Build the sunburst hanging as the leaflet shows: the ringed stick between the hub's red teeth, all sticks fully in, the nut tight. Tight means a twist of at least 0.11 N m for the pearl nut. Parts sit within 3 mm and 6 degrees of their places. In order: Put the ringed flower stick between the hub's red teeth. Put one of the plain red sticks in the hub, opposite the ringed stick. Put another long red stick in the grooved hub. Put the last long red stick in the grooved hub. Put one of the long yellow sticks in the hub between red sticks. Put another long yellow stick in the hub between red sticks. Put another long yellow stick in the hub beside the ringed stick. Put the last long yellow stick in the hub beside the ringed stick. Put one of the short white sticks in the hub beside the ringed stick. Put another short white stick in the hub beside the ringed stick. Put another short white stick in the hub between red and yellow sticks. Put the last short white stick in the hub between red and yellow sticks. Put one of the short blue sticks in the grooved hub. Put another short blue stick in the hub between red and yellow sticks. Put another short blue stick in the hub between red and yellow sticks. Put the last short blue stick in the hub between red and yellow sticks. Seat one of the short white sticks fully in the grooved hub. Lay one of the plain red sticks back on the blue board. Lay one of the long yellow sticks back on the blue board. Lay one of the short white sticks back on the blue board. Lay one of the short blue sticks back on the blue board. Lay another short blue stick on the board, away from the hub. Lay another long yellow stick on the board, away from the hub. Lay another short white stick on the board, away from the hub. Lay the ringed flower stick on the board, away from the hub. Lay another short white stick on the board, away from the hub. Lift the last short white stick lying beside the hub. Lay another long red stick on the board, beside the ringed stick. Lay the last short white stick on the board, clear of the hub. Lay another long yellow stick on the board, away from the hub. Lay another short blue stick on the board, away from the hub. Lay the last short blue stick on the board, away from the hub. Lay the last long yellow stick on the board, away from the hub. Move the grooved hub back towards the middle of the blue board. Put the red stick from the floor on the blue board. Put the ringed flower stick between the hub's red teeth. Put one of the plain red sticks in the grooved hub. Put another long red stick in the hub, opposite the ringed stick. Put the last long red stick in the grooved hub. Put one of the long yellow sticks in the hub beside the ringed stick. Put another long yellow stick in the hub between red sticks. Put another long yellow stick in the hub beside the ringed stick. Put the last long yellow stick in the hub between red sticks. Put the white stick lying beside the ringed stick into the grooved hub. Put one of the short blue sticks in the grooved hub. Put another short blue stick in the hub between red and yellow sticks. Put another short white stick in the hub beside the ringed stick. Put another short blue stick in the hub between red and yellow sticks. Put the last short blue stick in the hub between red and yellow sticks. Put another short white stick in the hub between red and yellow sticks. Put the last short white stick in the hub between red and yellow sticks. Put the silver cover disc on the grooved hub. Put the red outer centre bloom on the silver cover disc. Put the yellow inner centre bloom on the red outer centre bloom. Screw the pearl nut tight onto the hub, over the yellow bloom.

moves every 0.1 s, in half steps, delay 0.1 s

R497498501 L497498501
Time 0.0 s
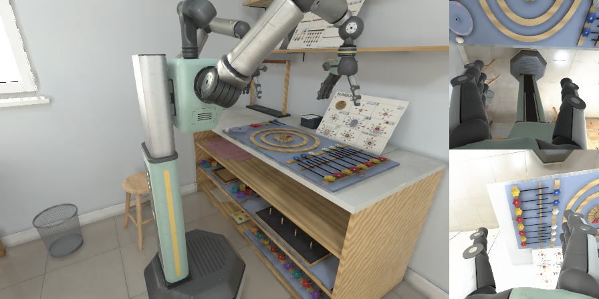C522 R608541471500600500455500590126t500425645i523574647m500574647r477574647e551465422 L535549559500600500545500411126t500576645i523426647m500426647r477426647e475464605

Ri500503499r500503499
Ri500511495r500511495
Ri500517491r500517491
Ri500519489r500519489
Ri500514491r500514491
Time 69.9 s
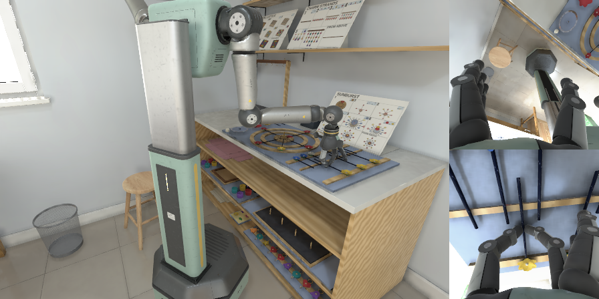C522 R619619492509599505587489549000t500489644i523588640m500507646r477587640e527564493 L446498639500600500585500447126t500576645i523426647m500426647r477426647e378424609

R502470499i500493504r500493504
R499462503500502500500i500493504r500494503
R493460513500510500500i500494503e505498457
R485464523500518500500e503496453
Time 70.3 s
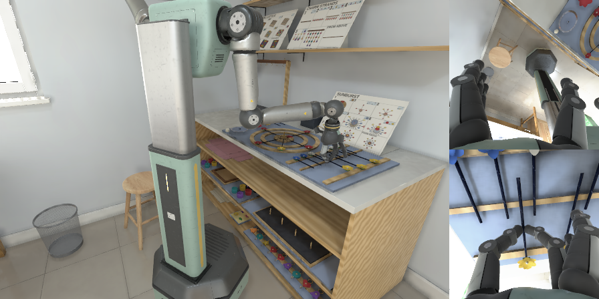C522 R618611494510599505588489546000t500489645i523581644m500507646r477580644e527564486 L446498639500600500585500447126t500576645i523426647m500426647r477426647e378424609

R475474544500530500500i500497501r500497501e501494453
R467482564502542499500e502492452
R456490582502556499500e514490448
R449496598500566500500
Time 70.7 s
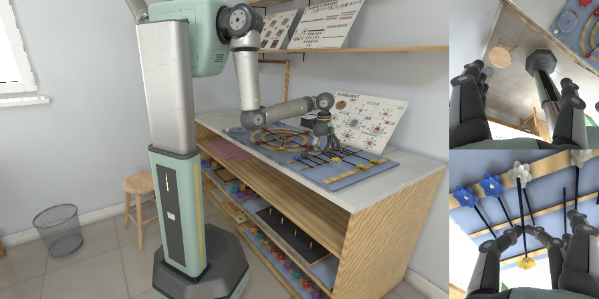C522 R610607510511599501599489510000t500489645i523578645m500507646r477577645e528562474 L446498639500600500585500447126t500576645i523426647m500426647r477426647e378424609

R444500602501570502500
R442500608503572501500
R443498609502574499500
R442498612501576502500
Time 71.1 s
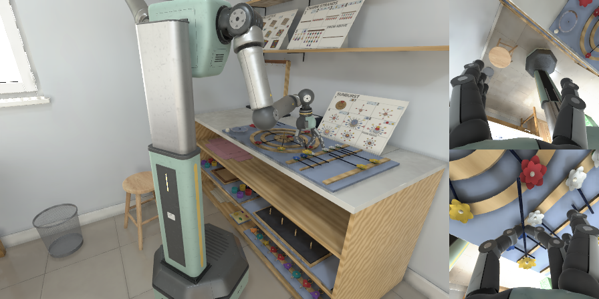C522 R597608533510599494590488457000t500489645i523578645m500507646r477577645e544557468 L446498639500600500585500447126t500576645i523426647m500426647r477426647e378424609

R441498613501578502500
R441496613502578499500e548498577
R441496615502578499500e518506589
R440496616503576501500e501508600
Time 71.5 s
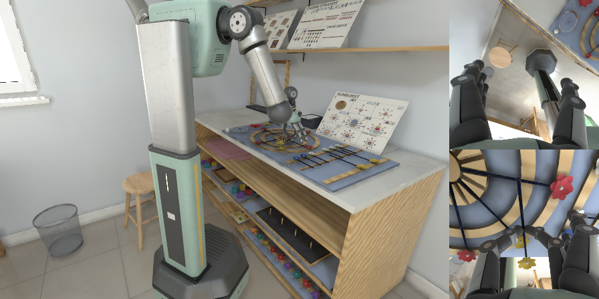C522 R584608558506599489551488415000t500489645i523578645m500507646r477577645e555556483 L446498639500600500585500447126t500576645i523426647m500426647r477426647e378424609

R441496615503576501500e488508605
R443496609501576502500e474506605
R446496601500570500500e474500598
R451498590502562499500e476492590
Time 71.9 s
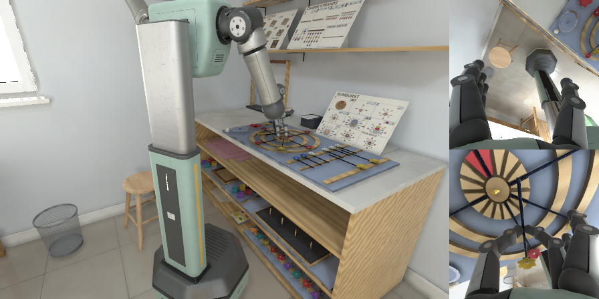C522 R571608581500599488499488401000t500489645i523578645m500507646r477577645e551557505 L446498639500600500585500447126t500576645i523426647m500426647r477426647e378424609

R461516569502550499500
R470532551502538499500
R480530532502524499500
R490516516500512500500
